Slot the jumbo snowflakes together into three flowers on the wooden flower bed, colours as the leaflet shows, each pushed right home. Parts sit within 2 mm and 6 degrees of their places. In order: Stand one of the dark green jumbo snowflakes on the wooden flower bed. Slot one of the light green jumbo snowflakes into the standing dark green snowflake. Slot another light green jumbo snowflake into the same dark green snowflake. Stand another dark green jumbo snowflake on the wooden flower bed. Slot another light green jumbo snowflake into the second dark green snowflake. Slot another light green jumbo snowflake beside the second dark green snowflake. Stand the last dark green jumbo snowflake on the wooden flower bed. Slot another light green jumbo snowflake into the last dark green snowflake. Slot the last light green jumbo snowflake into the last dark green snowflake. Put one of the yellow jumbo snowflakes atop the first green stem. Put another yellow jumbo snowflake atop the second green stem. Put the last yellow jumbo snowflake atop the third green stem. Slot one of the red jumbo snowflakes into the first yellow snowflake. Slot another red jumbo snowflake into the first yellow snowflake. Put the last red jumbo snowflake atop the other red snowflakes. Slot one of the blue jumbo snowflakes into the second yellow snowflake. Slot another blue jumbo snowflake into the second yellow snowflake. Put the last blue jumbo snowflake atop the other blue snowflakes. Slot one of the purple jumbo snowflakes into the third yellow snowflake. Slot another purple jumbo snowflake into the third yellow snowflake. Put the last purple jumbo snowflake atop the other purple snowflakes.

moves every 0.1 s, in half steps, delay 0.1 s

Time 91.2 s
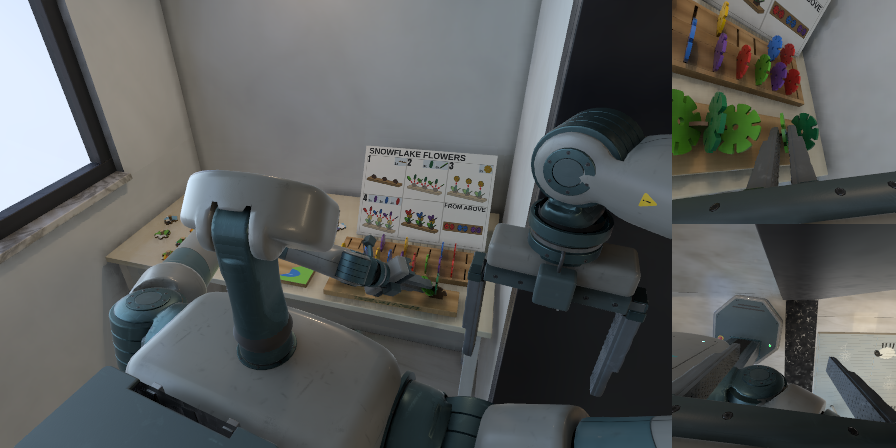C533 R552610336500600500590500456128e607558274 L551698474572557538567429478013e422643473

L478476506
L459456512498500499500e459460505
L443438514492498499500e439442506
L438428514485494500500e438432506
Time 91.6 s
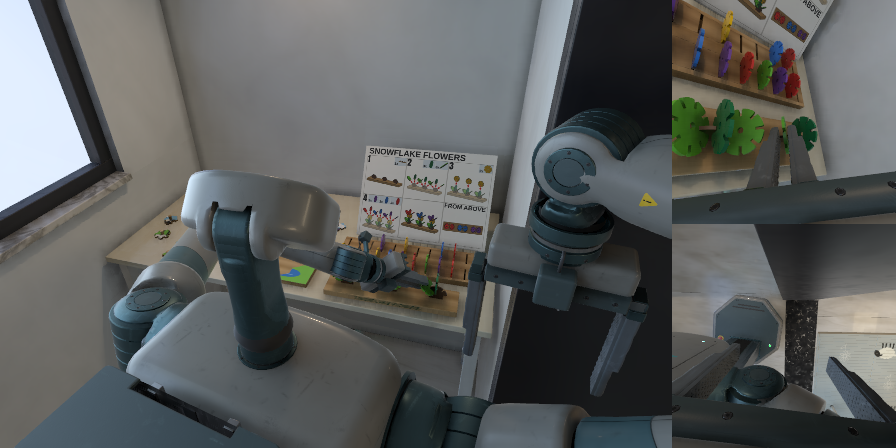C533 R552610336500600500590500456128e607558274 L547694475572558538567429479013e419641473

L452434513472488500500e454438503
L471446512463482501500e473444504
L493458517458480498500e497454503
L506468522455478499500e509460504
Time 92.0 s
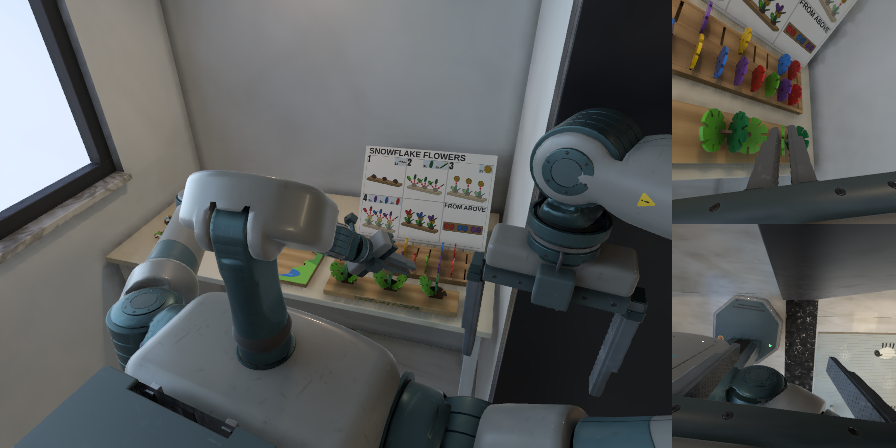C533 R552610336500600500590500456128e607558274 L540684478570563534568427494013e411631474

L516476526455478499500e520468504
L521480528455478499540e526472504
L522486530453478499540e531476504
L524488531453478499540
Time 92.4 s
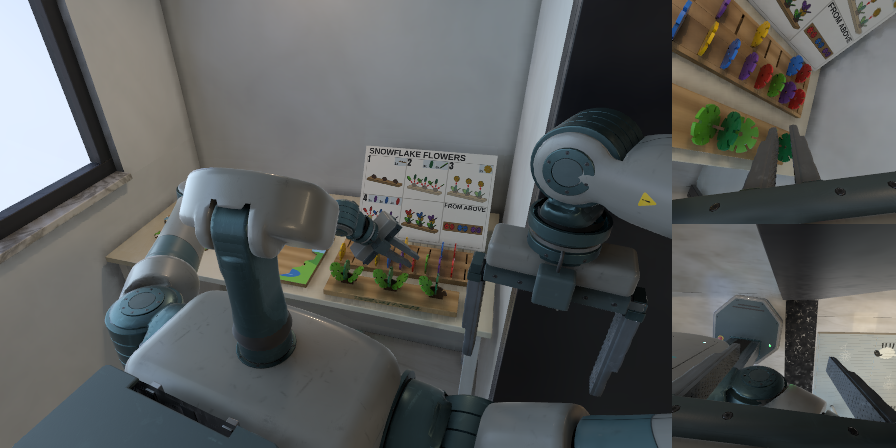C533 R552610336500600500590500456128e607558274 L543681482567570525567429521033e413626474

L524490533453476499516
L522492532455476499500
L522492532455476499500
L522496532455478499500
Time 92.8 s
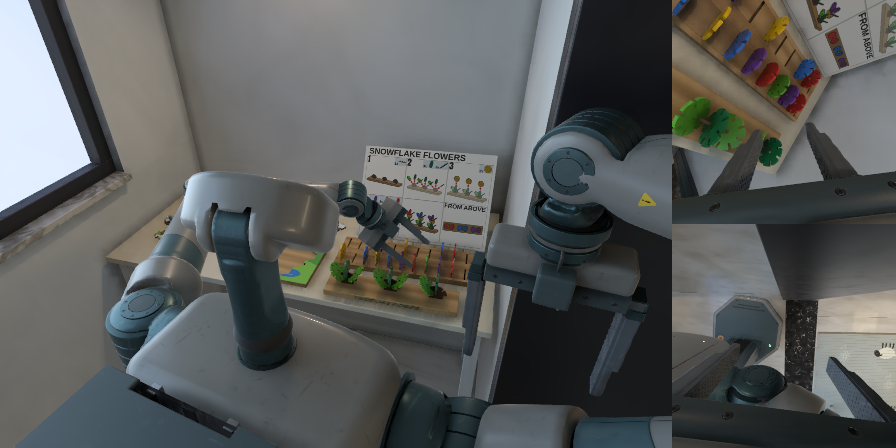C533 R552610336500600500590500456128e607559274 L547680487564575515562438547065e418623475

L521498534456478498500
L521500534456478498500
L521502534456478498500
L521504534453478499500
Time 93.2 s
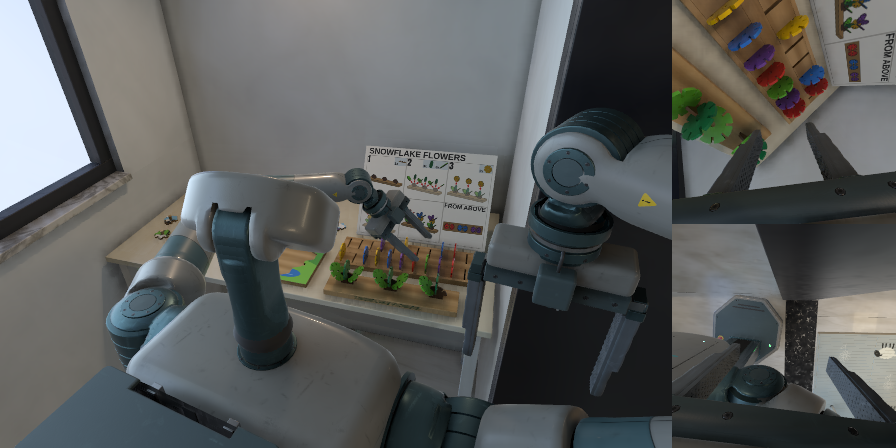C533 R552610336500600500590500456128e607559274 L550680493563577503555452569065e423625475

L519506533453478499500
L519510533453476499500
L517514533456476498500
L516516530456476498500
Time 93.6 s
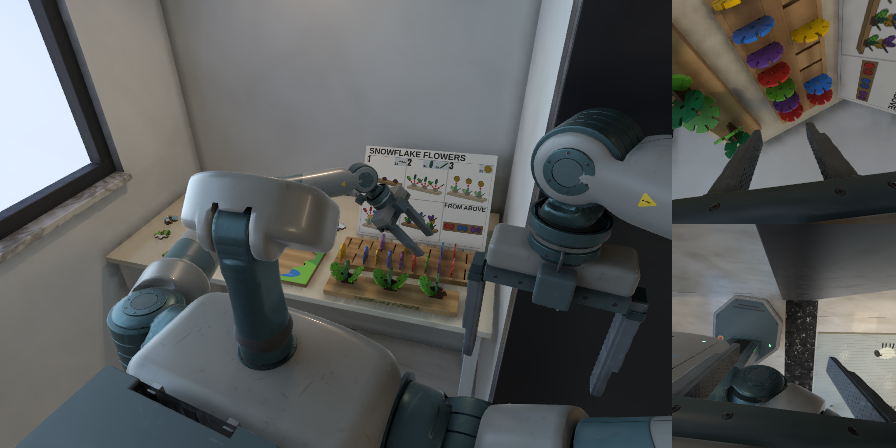C533 R552610336500600500590500456128e607559274 L554681499564576491545472585065e430630474

L513522527458478498500
L512526524460478499500
L509538521468484498500
L507544516479488498500
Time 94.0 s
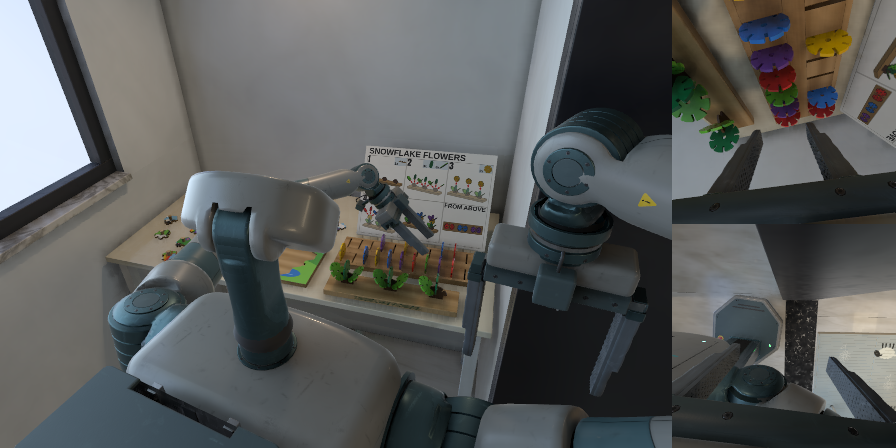C533 R552610336500600500590500456128e607559274 L556685503566572481534494594065e437635473

L503542510
L500530504
L499516502
hold
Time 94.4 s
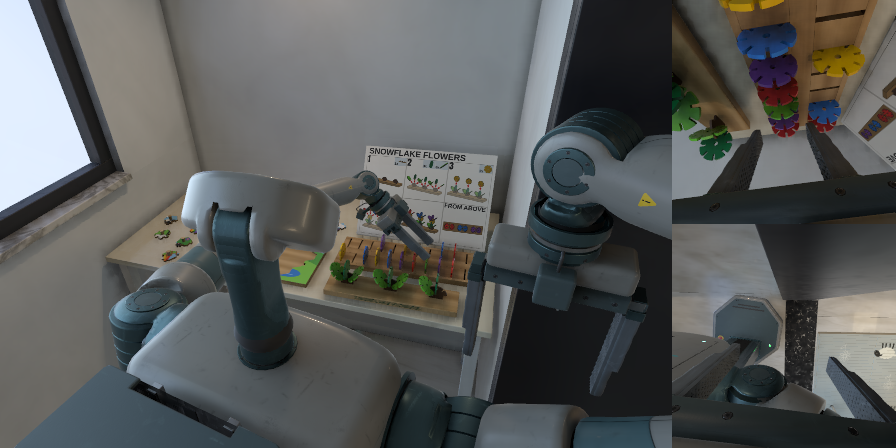C533 R552610336500600500590500456128e607559274 L557691505568571478530500595065e441640472

hold
hold
hold
L499522497
L499548497
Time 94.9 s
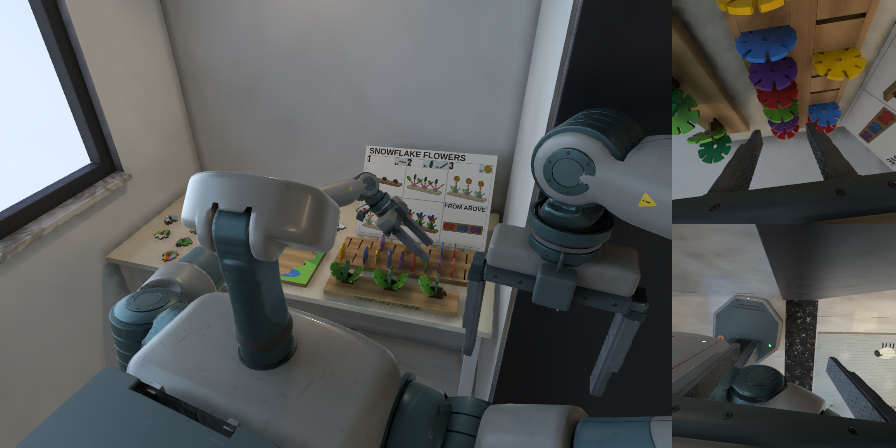C533 R552610336500600500590500456128e607559274 L557692505568571479530500595065e441640472

L499566497
L499566497
L498550499500500500500
L498530499
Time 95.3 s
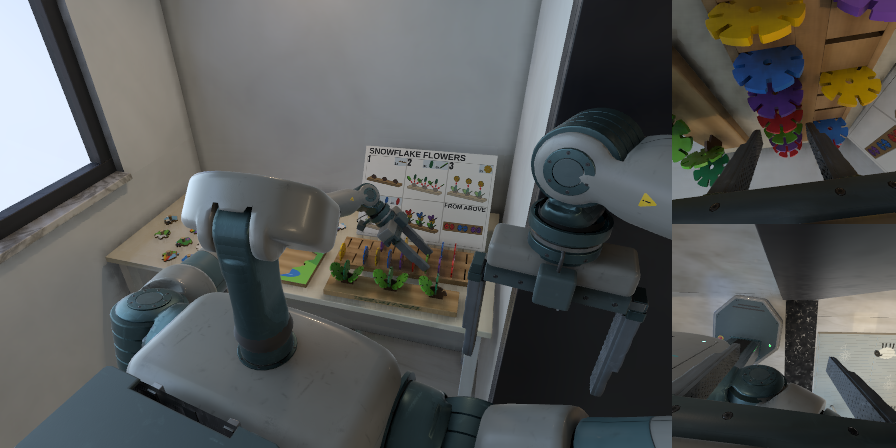C533 R552610336500600500590500456128e607559274 L558702505567571479530500595065e442645471

L499514497
hold
L496500499
L496498499500500500460
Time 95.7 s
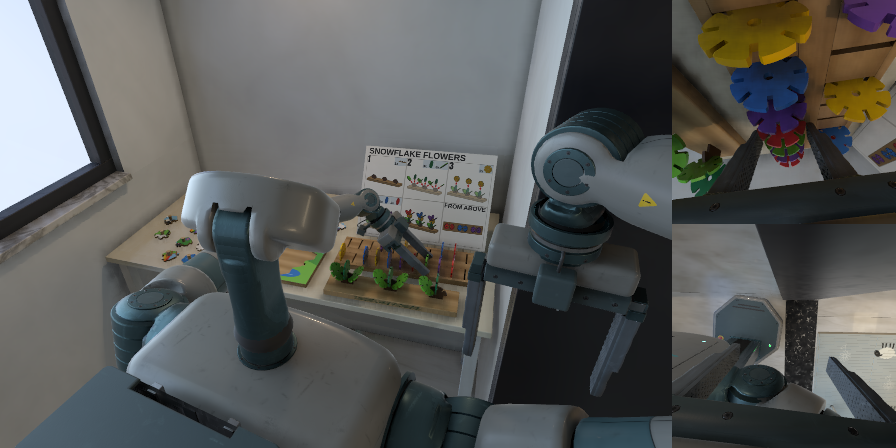C533 R552610336500600500590500456128e607559274 L558705505567571479530500595065e443647470

L496498499500500500460
L498498499500500500460
L498498499500500500490
L498498499500500500490
L498498499500500500490
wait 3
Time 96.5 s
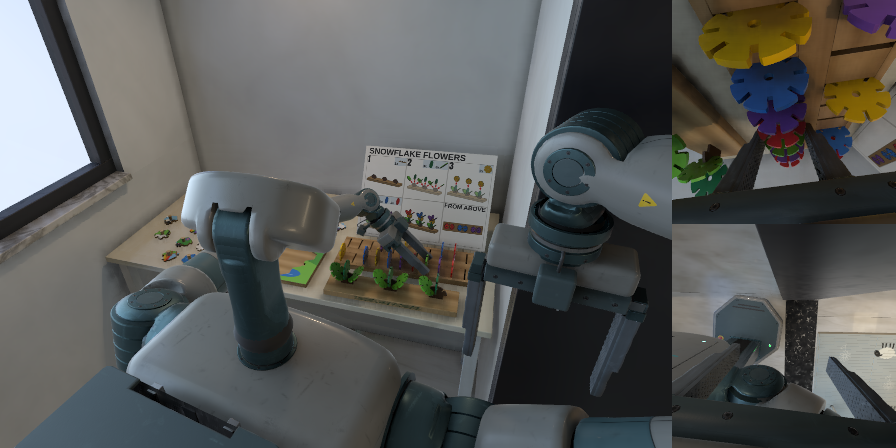C533 R552610336500600500590500456128e607559274 L558705505567571478530500595057e443647470

hold
L498476499
L499454497
L499420491502500505500
L504400480504500512500
L511398461508500524500
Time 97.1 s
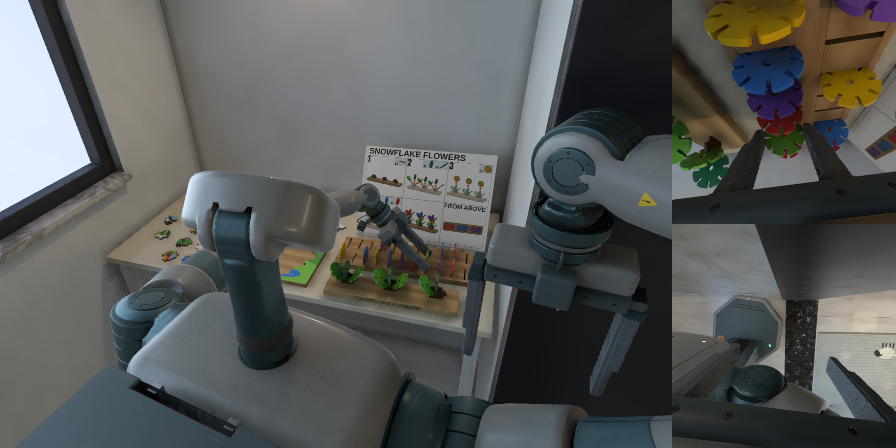C533 R552610336500600500590500456128e607559274 L558700505567571479530500595057e442644471

L516412442511502537500
L520434426515502544500
L523448419515502549500
L523460414517500550500
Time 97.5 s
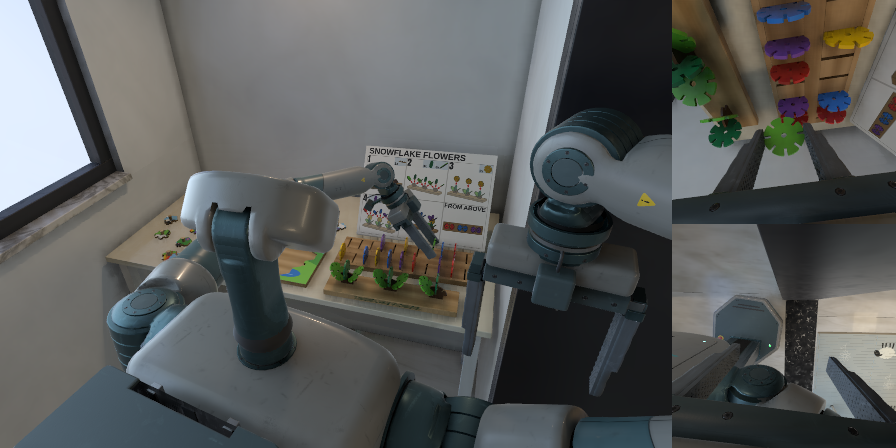C533 R552610336500600500590500456128e607559274 L560685497554582483531500595057e447628472

L524466413517500550500
L525474409517500550500
L525484409515500549500
L526502413515500549500
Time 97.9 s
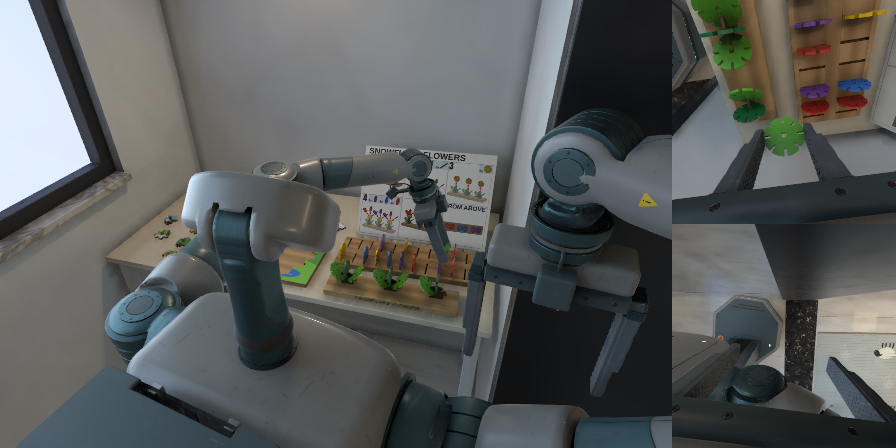C533 R552610336500600500590500456128e607558274 L565680483530595491531500595057e462614467

L523524421514500546500
L515546441512500535500
L508560462508500523500
L501558481
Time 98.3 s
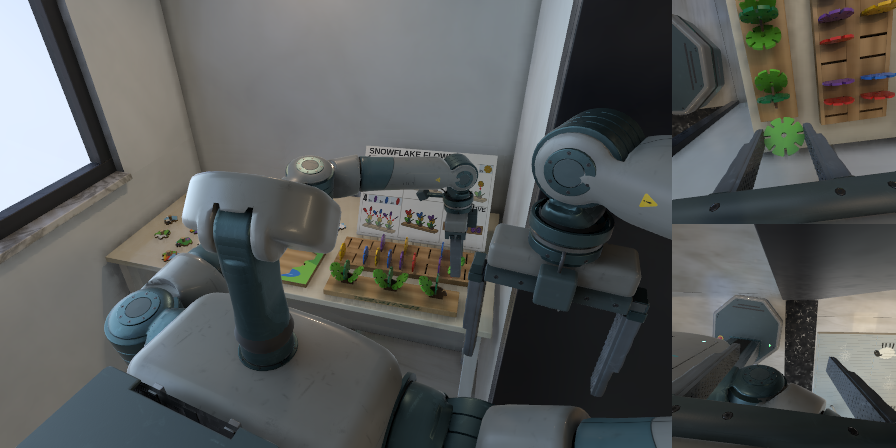C533 R552610336500600500590500456128e607558274 L569682471505600498531501595057e482609457

L498548493
L497532497
L499522497
L499512497
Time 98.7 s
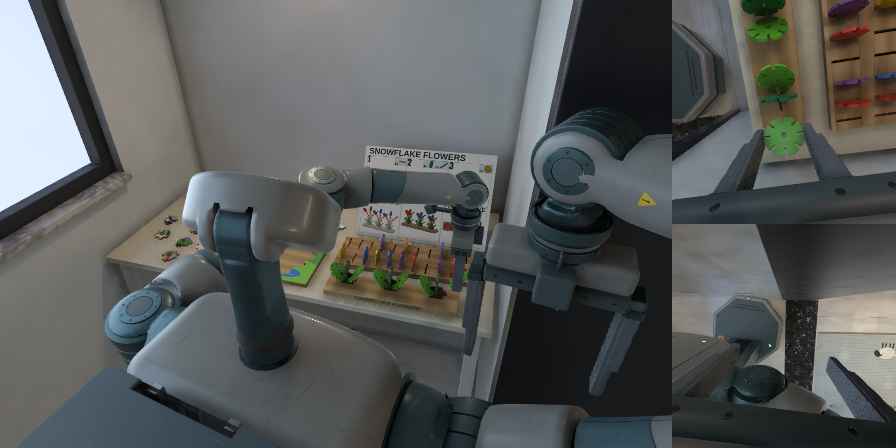C533 R552610336500600500590500456128e607558274 L569691469500600500531500595057e486613455

hold
hold
hold
L491504501
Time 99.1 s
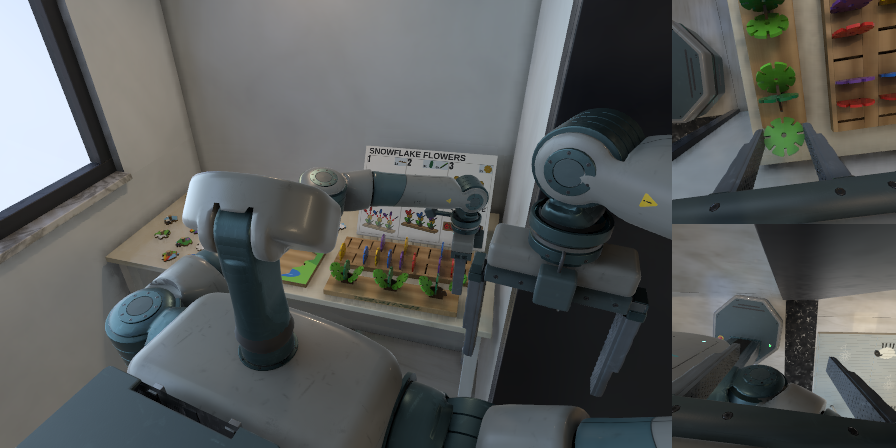C533 R552610336500600500590500456128e607558274 L569693468500600500531500595057e486614455

L484512502
L477518504
L474520507
L474520507
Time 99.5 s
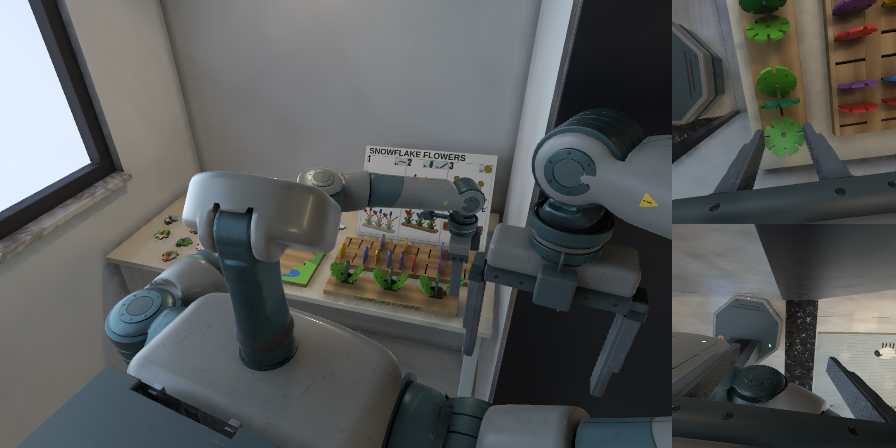C533 R552610336500600500590500456128e607558274 L567695469500600500531500595057e484615456

L476520506
L476522506
L476522508
L479518505
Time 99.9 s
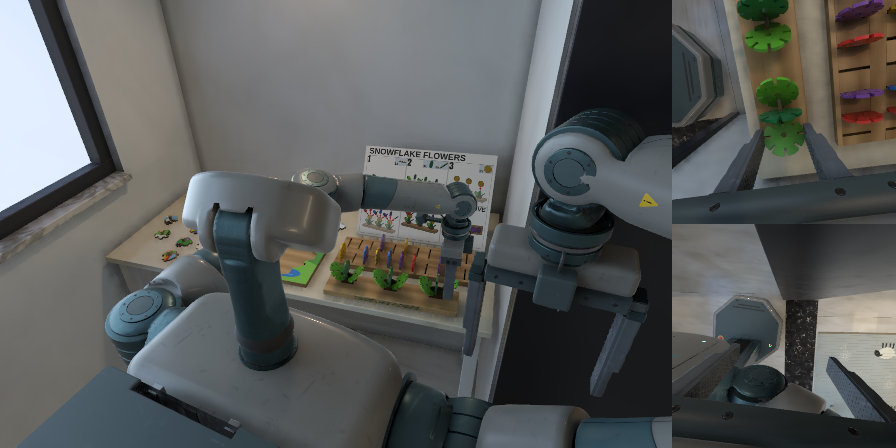C533 R552610336500600500590500456128e607558274 L565698470501600500531500595057e481616458

hold
hold
hold
hold
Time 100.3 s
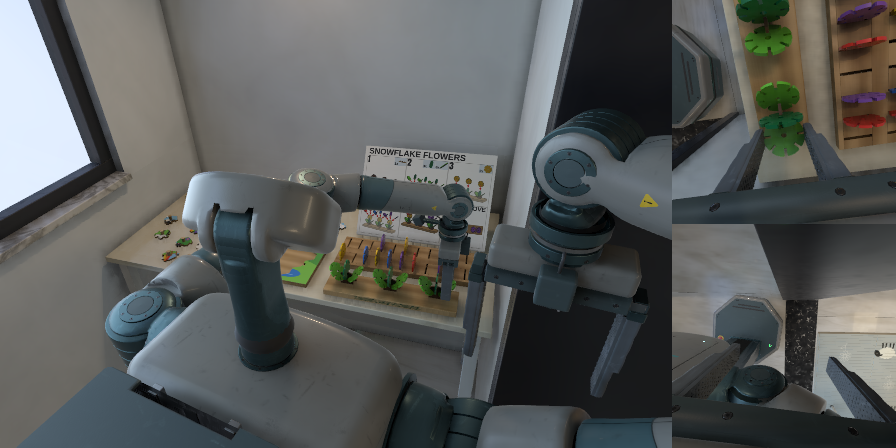C533 R552610336500600500590500456128e607558274 L563699470501600500531500595057e479617459

hold
L496502500
L498500499501498503515
L498498499501498503510
hold
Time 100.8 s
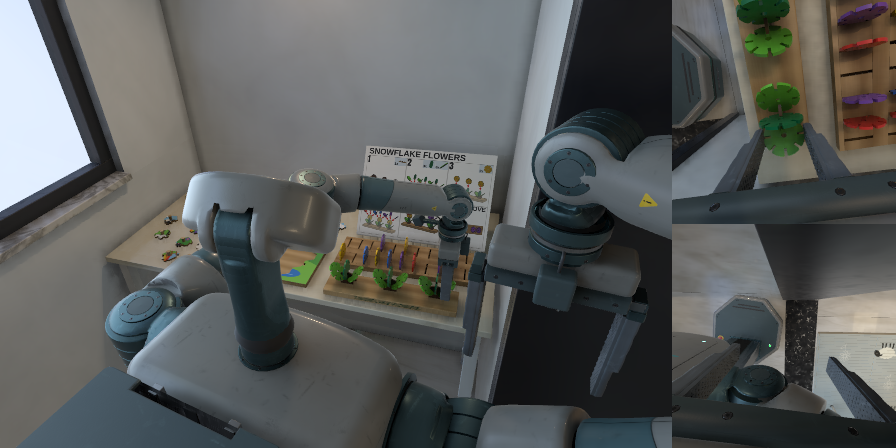C533 R552610336500600500590500456128e607558274 L563699470501600500531500595068e479617459

hold
hold
L498496499
L498490499
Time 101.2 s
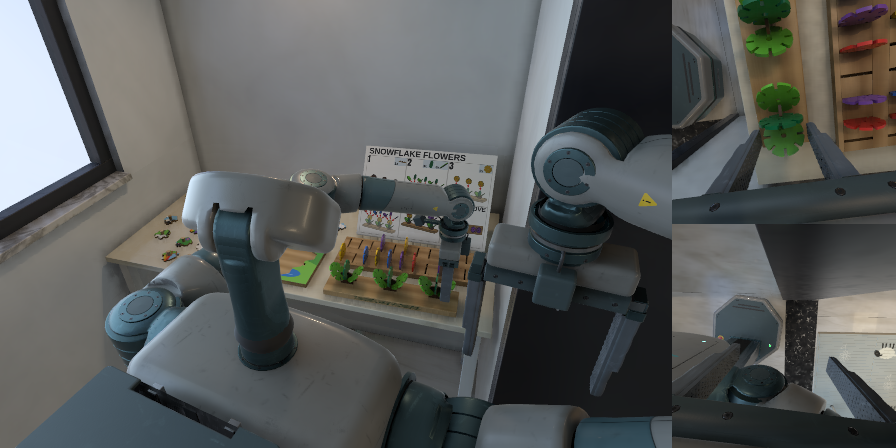C533 R552610336500600500590500456128e607558274 L563699470500600500530500595067e480617459

L498468499
L494442498500502500500
L480420503502508501500
L463412507504516501500
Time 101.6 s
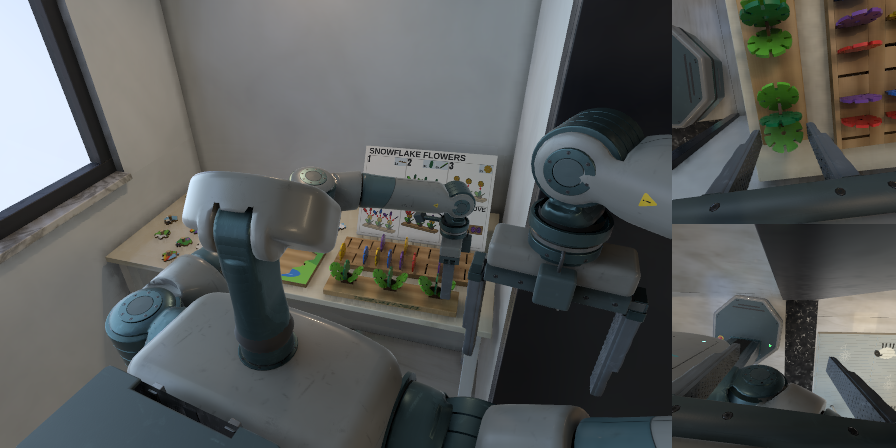C533 R552610336500600500590500456128e607558274 L563696470500600500530500595067e480615459

L449426514506528502500
L444446521507538503500
L441468529509544506500
L442478533510548506500
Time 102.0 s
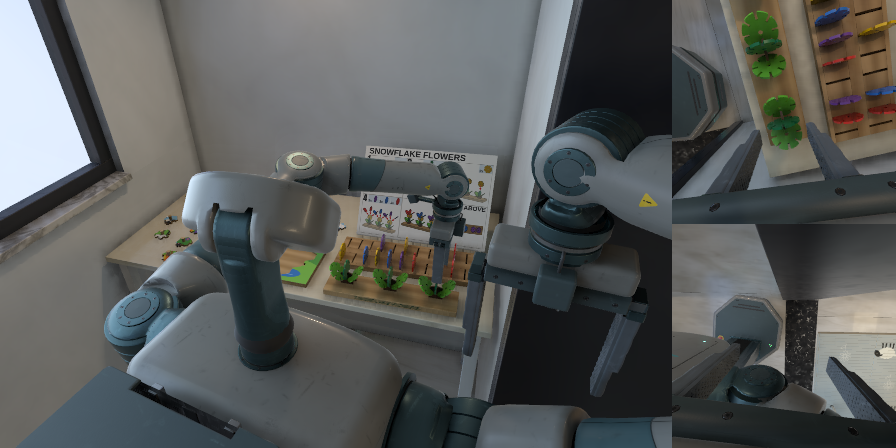C533 R552610336500600500590500456128e607558274 L557684472499600503542497591067e473606461

L445484536510548506500
L445486541510548506500
L447490541510548506500
L448492544510548506500
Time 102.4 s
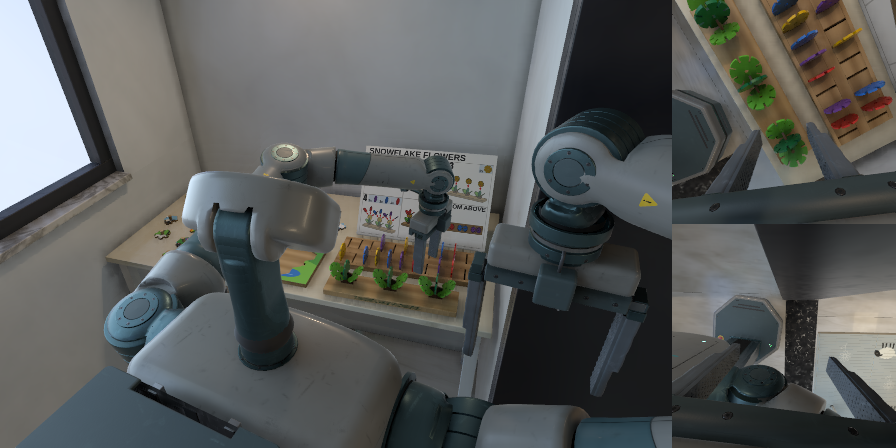C533 R552610336500600500590500456128e607558274 L548681478498600510565494576067e465603465

L450494545510550506500
L451494547510550506460
L450494549510548506460
L452496550511548504460
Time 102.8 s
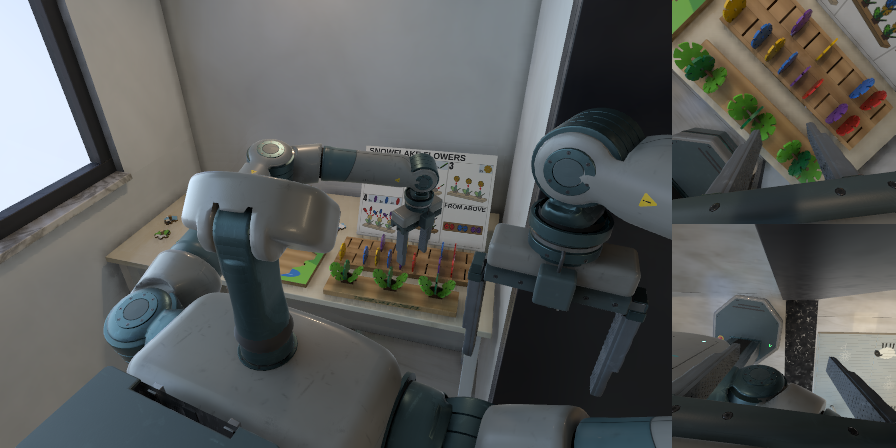C533 R552610336500600500590500456128e607558274 L540680485498599516583493555062e458602467

L453498553511548504500e452492513
L457500554511548504500
L459502555512548507500
L460504553512550507500
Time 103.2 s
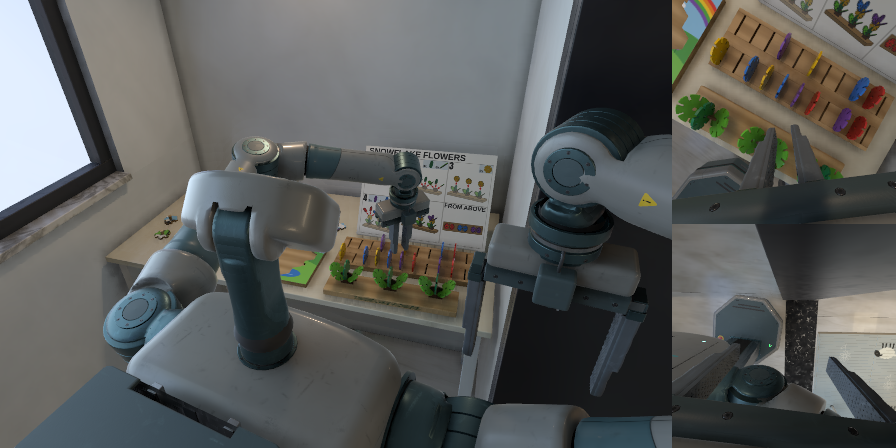C533 R552610336500600500590500456128e607558274 L533680494500597522595493530022e449601470

L462506554510550506500
L463508556511550504500
L465512557511548504500
L466516558511548504500
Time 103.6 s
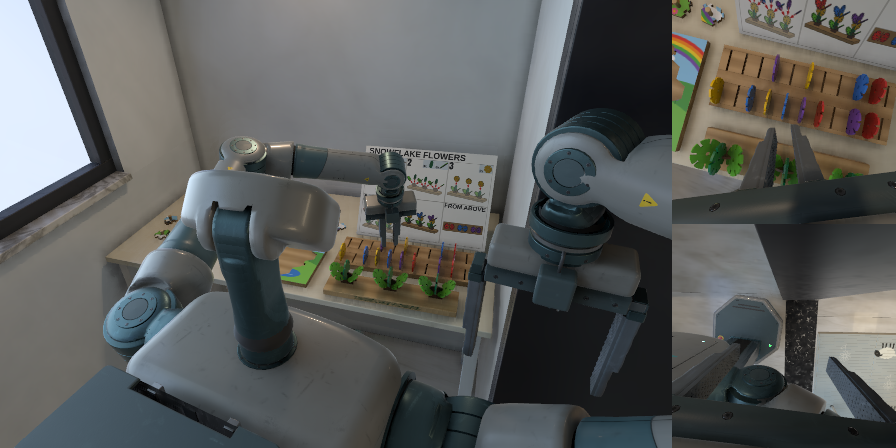C533 R552610336500600500590500456128e607558274 L528681503504596528600496502022e442601471

L469526557511546504500
L474534554509542504500
L480546546507530503500
L486554531
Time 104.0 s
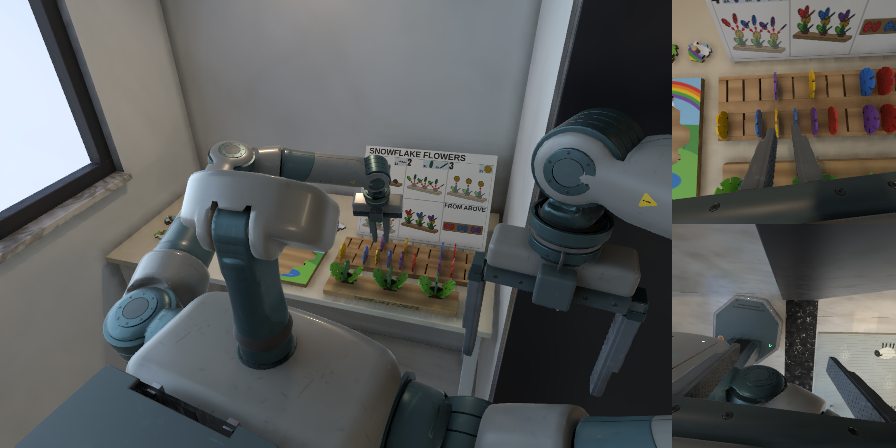C533 R552610336500600500590500456128e607558274 L523685512509594532597499476022e435605473

L491546518
L495532507
L497516503
hold
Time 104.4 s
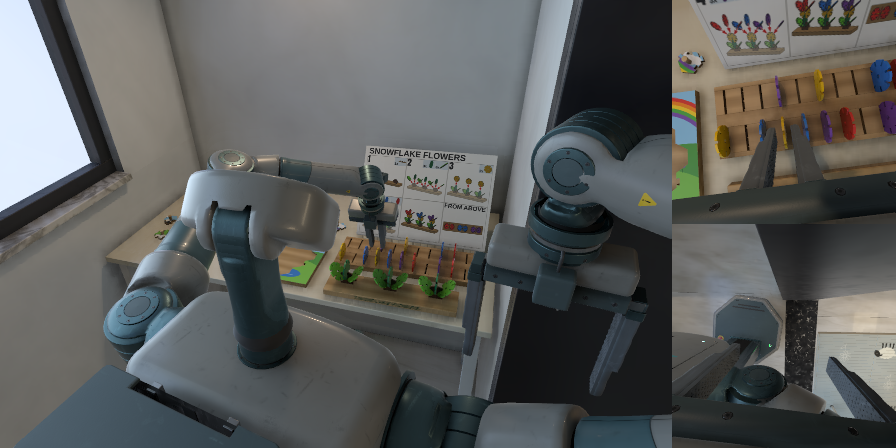C533 R552610336500600500590500456128e607558274 L521693516510594532595500469022e434610474

hold
hold
L498518499
L498538499
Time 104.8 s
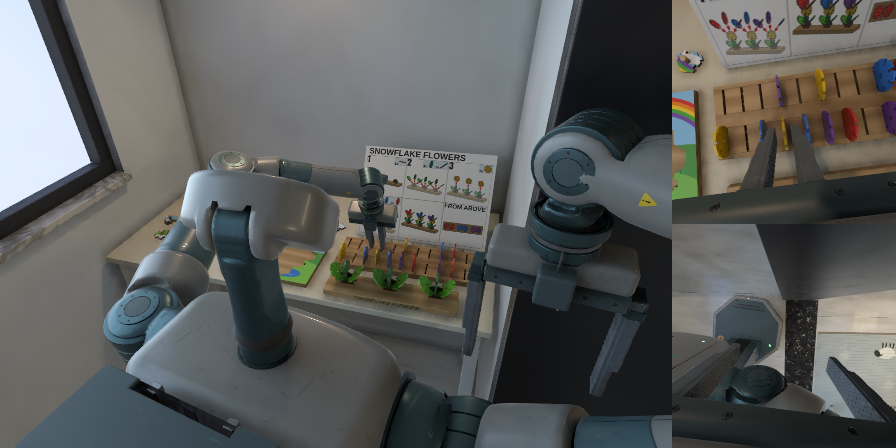C533 R552610336500600500590500456128e607558274 L521694517510594533595500469022e434610474

L496554499
L497554497
L496540499
L499524497
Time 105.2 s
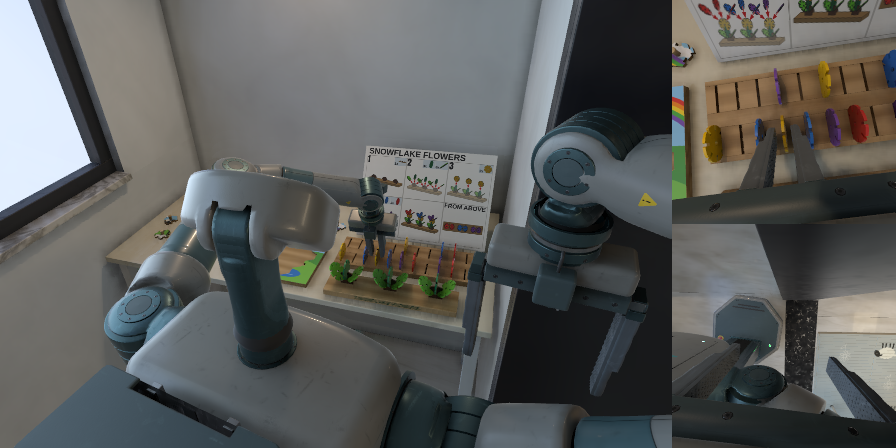C533 R552610336500600500590500456128e607558274 L521702517510594532595500469022e434614474

L498510499
hold
L498500499
L498500499500500500478
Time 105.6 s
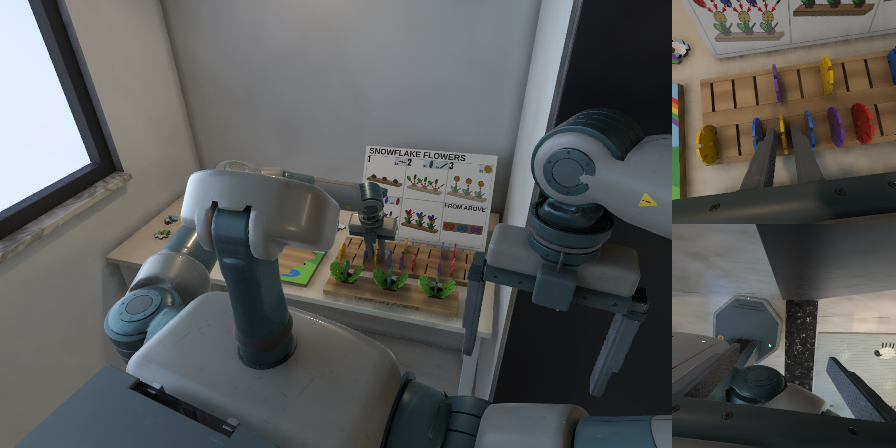C533 R552610336500600500590500456128e607558274 L521704517510594533595500469022e435616474

Le509496499
hold
hold
hold
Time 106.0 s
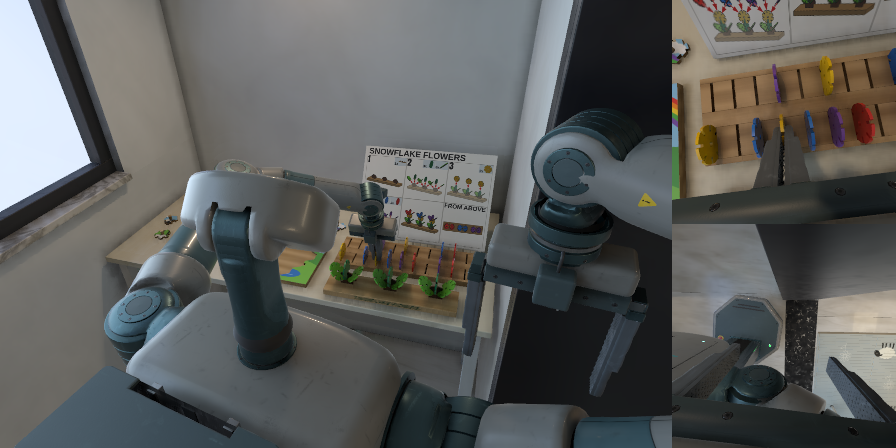C533 R552610336500600500590500456128e607558274 L521704517510594533595500469004e435616474

hold
L498478499
L497456497
L495424496500504500500
L490406492500512500500
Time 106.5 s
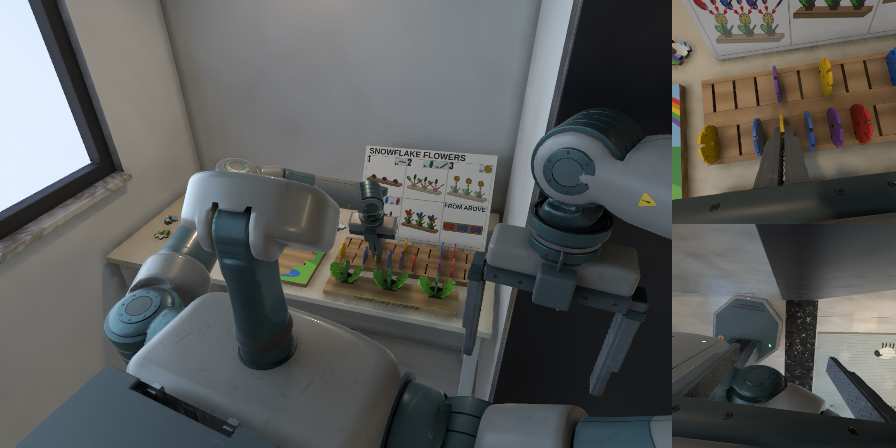C533 R552610336500600500590500456128e607558274 L521702517510594533595500469004e435614474

L487410489500524500500
L484428485500536500500
L483446483500544500500
L480456479498548499500
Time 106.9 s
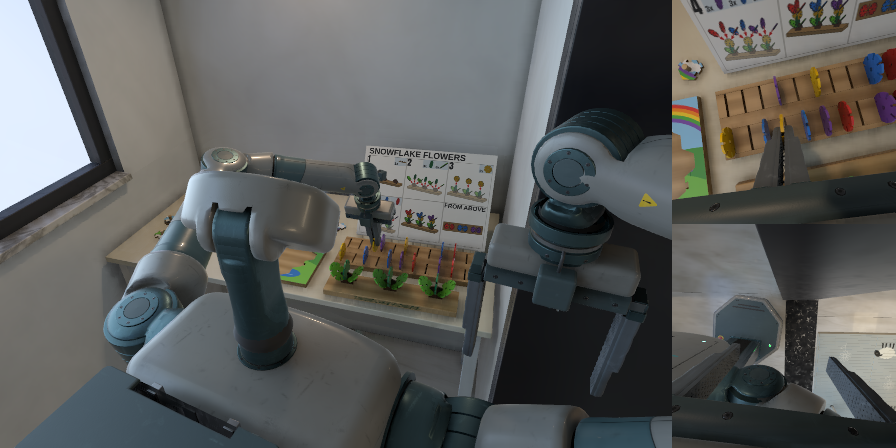C533 R552610336500600500590500456128e607559274 L520688515514594532591500459004e429607474

L478458479498550499500
L477460476498550499500
L475462475500550500500e448488497
L474464473500550500500e450488495
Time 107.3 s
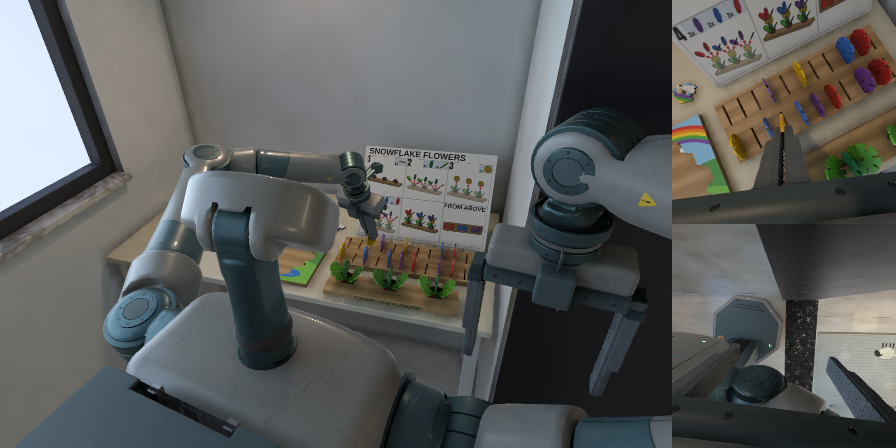C533 R552610336500600500590500456128e607559274 L517682512522594526577500436004e420605474

L474462473500550500500
L474464473500548500500
L472466472498548499500
L473468470498550499500
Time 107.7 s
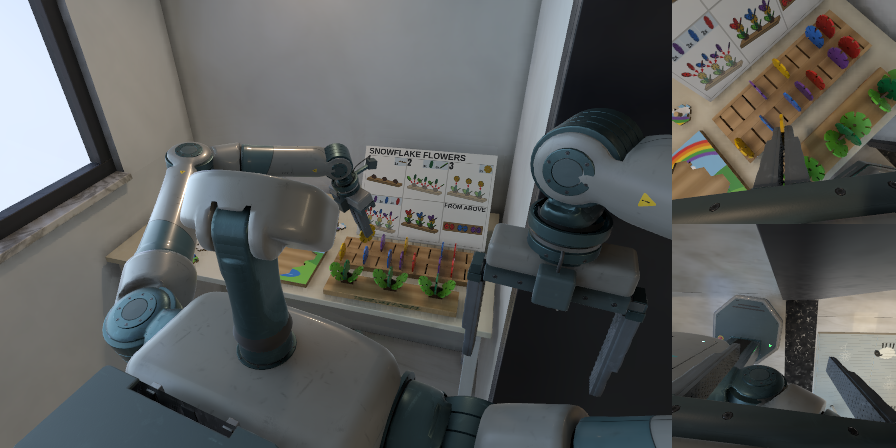C533 R552610336500600500590500456128e607558274 L513676508528594520557500418004e412603473

L471468469498550499500
L471468469500550500500
L471470469500550500500
L471472469500550500500
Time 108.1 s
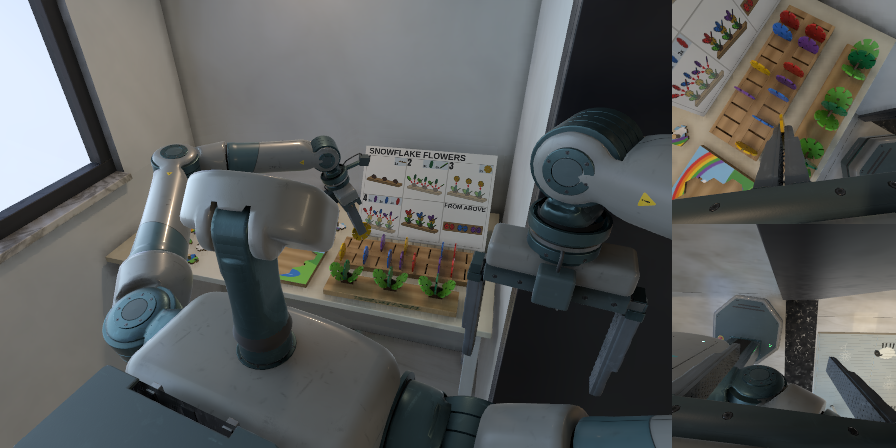C533 R552610336500600500590500456128e607558274 L509671503533594511532500405004e405604472

L470474467500548500500
L468474466500548500500
L468478466500550500500
L466484465498550499500e478504496
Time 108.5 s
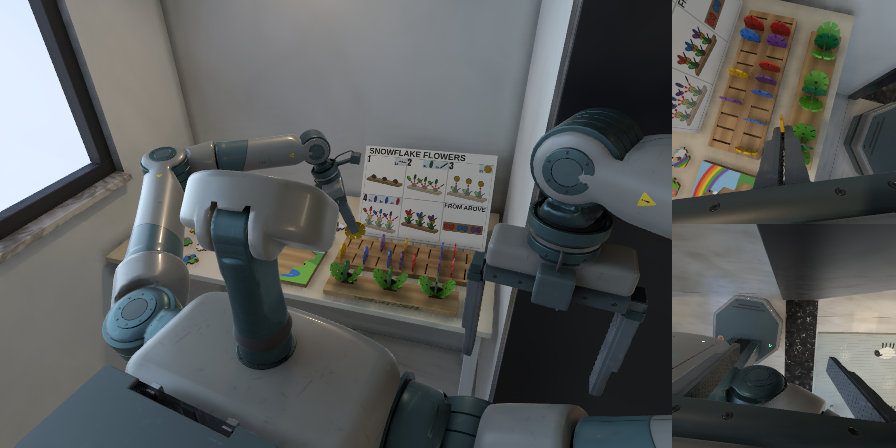C533 R552610336500600500590500456128e607558274 L504667498534594502505500400004e400604471

L470498467498550499500
L471510469498546499500
L479532477500534500500
L485548483
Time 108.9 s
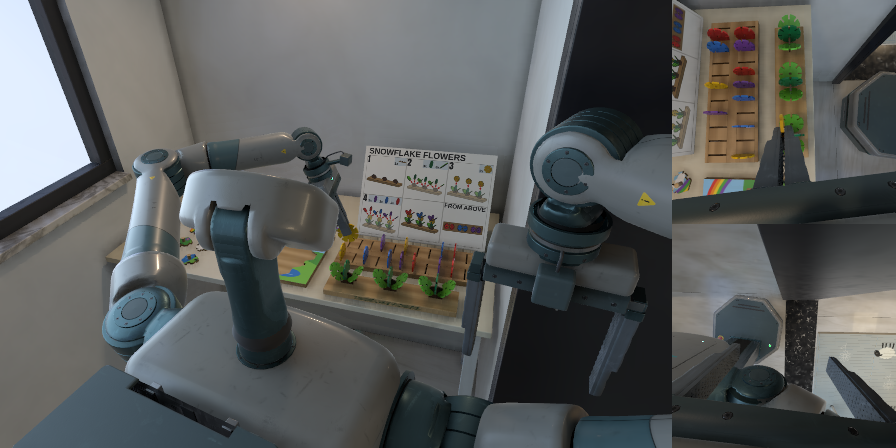C533 R552610336500600500590500456128e607558274 L499666493534594492478500403004e396606470

L491552490499508502500
L496544494
L497532497
L499522497
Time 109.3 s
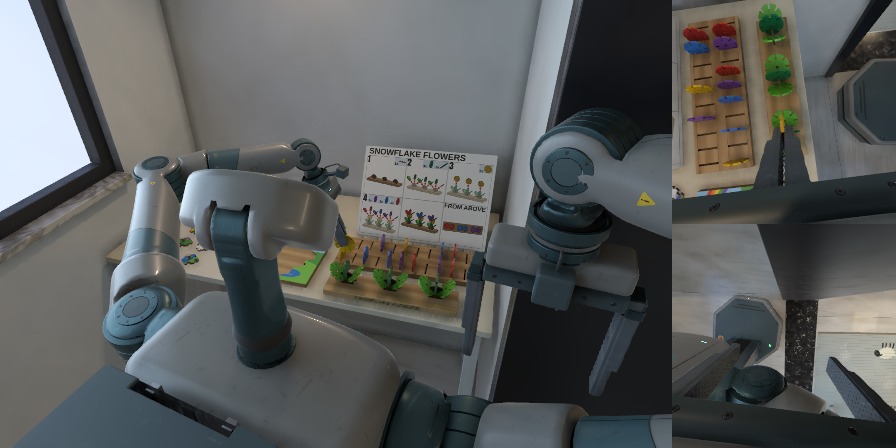C533 R552610336500600500590500456128e607558274 L497673491533594489469499405004e395610471

hold
L498504499
hold
hold
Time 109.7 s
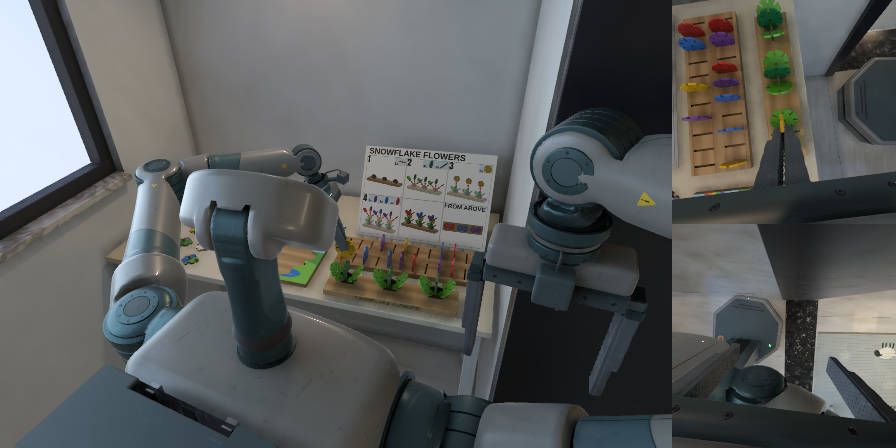C533 R552610336500600500590500456128e607558274 L497676491532594489469499405004e395611471

hold
L498508499
L498516499
L498526499
L498532499
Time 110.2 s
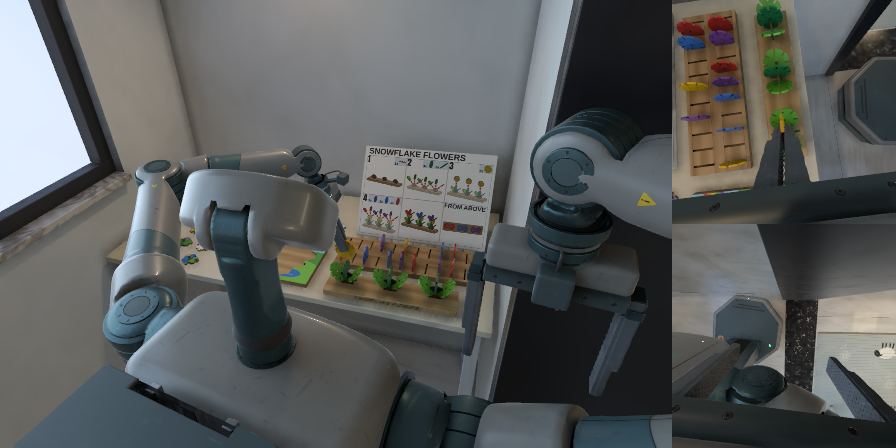C533 R552610336500600500590500456128e607558274 L497678492532594489469499405004e395612471

L498534499
L498532499
L499522497
hold
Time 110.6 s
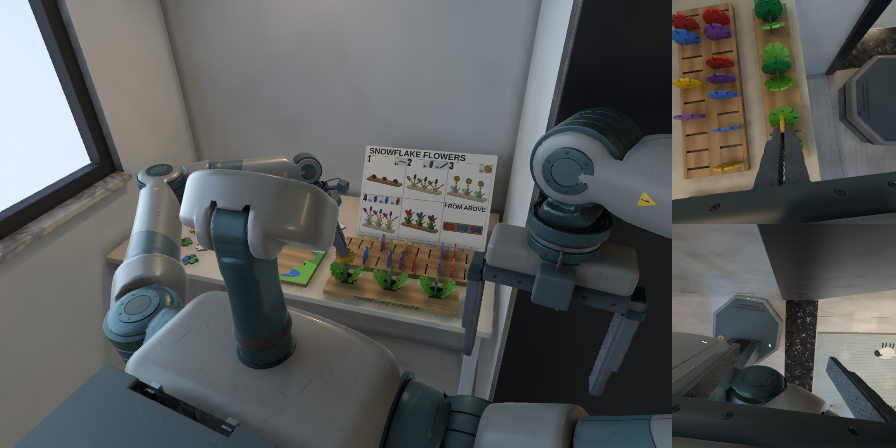C533 R552610336500600500590500456128e607558274 L497683492532594489469499405004e395615471

hold
hold
L498500499
hold
